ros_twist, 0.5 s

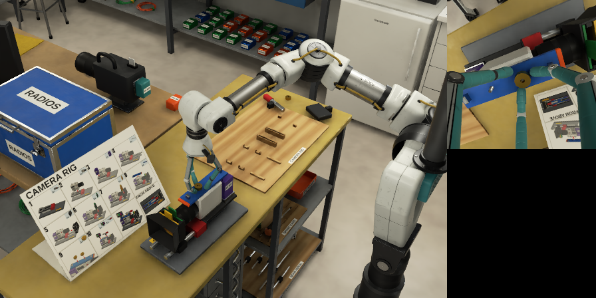R 567 171 182, 0 0 -100, 82 57 0, 30, tips 0 -22 200, 18 11 199, -18 10 199. Base. Camera -169 1085 1300, 44 -63 -64, -81 -58 1

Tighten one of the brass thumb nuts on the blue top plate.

twist: {linear: {x: -0.001, y: 0.000, z: 0.001}, angular: {x: 0.00, y: 0.00, z: 2.06}}
gripper: {position: 0.030}
thumb: {thumb_x: 0.000, thumb_y: 0.000, thumb_z: 0.000}
index: {index_x: 0.000, index_y: 0.000, index_z: 0.000}
middle: {middle_x: 0.000, middle_y: 0.000, middle_z: 0.000}
cmd_vel: {linear: {x: 0.000, y: 0.000}, angular: {z: 0.000}}
